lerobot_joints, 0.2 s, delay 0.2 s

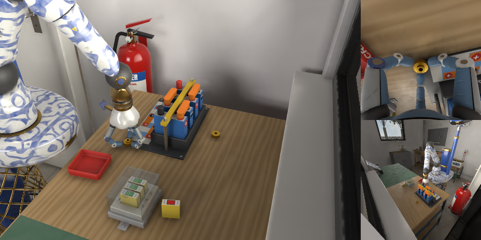R joints 10 29 28 127 -26 29 -6, 408 90 6, 0 1 -100, 72 69 1, 34, tips 0 -26 132, 21 12 132, -21 12 132. Torso joints 482. Base. Camera 825 -585 692, -26 75 -61, 94 33 0
{"j1.pos": 10.2, "j2.pos": 28.7, "j3.pos": 28.0, "j4.pos": 127.3, "j5.pos": -26.4, "j6.pos": 29.4, "j7.pos": -5.8, "grip.pos": 24, "thumb_x.pos": 0.0, "thumb_y.pos": -26.0, "thumb_z.pos": 132.1, "index_x.pos": 21.5, "index_y.pos": 11.9, "index_z.pos": 132.1, "middle_x.pos": -21.2, "middle_y.pos": 11.5, "middle_z.pos": 131.9, "t1.pos": 481.8, "forward.pos": 0.0, "left.pos": 0.0, "turn_left.pos": 0.0}

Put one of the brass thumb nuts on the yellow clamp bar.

{"j1.pos": 12.3, "j2.pos": 26.1, "j3.pos": 30.2, "j4.pos": 127.0, "j5.pos": -23.9, "j6.pos": 32.1, "j7.pos": -8.0, "grip.pos": 33, "thumb_x.pos": 0.0, "thumb_y.pos": -31.1, "thumb_z.pos": 132.1, "index_x.pos": 27.5, "index_y.pos": 15.9, "index_z.pos": 132.1, "middle_x.pos": -26.8, "middle_y.pos": 15.8, "middle_z.pos": 132.9, "t1.pos": 481.9, "forward.pos": 0.0, "left.pos": 0.1, "turn_left.pos": 0.0}
